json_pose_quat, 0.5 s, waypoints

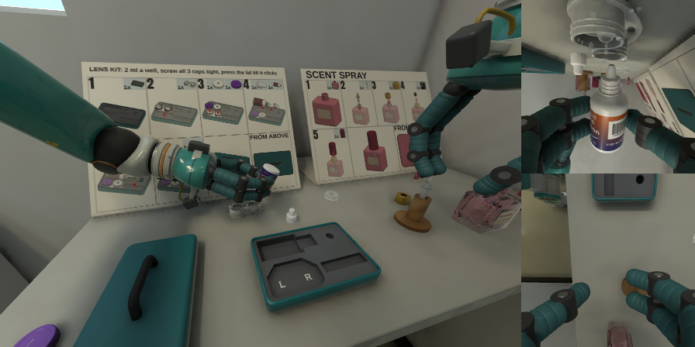R 313 -289 131, -1 0 -100, 100 6 -1, 32, tips 0 -25 145, 12 24 147, -12 24 147. L 467 -95 66, -13 -95 -27, 99 -14 0, 26, tips 0 22 145, 12 -21 146, -12 -21 146. Base. Head -14 26. Camera 194 -23 216, 87 -22 -44, -25 -97 0
{"right": {"position": [0.313, -0.289, 0.131], "rotation": [0.003, -0.687, -0.726, 0.002], "gripper": 0.032, "thumb": [0.000, -0.025, 0.145], "index": [0.012, 0.024, 0.147], "middle": [-0.012, 0.024, 0.147]}, "left": {"position": [0.467, -0.095, 0.066], "rotation": [0.395, 0.602, 0.524, -0.454], "gripper": 0.026, "thumb": [0.000, 0.022, 0.145], "index": [0.012, -0.021, 0.146], "middle": [-0.012, -0.021, 0.146]}, "base": [0.000, 0.000, 0.000], "head": [-0.249, 0.450]}

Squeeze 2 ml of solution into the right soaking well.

{"right": {"thumb": [0.000, -0.026, 0.146]}, "left": {"gripper": 0.011, "thumb": [0.000, 0.009, 0.141], "index": [0.012, -0.010, 0.143], "middle": [-0.012, -0.010, 0.143]}, "head": [-0.249, 0.448]}
